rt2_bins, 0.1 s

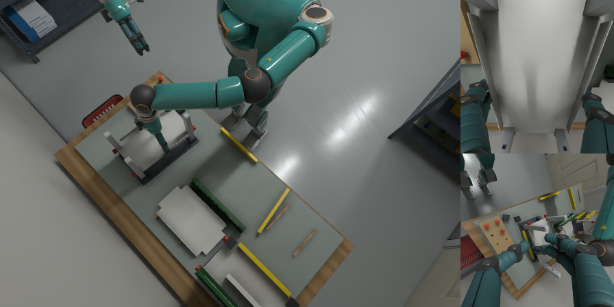R 469 -90 316, 4 60 -80, 28 76 59, 23, tips 0 -21 145, 12 20 147, -12 20 147. L 613 65 114, 12 -1 -99, 8 100 0, 126, tips 0 77 144, 12 -78 144, -12 -77 145. Base. Camera 736 526 1092, -25 -23 -94, -70 72 1

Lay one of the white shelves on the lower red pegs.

0 128 128 128 128 128 128 208 128 128 128 128 128 128 128 128 128 128 128 128 128 128 128 0 128 135 126 128 123 126 128 122 126 128 128 128
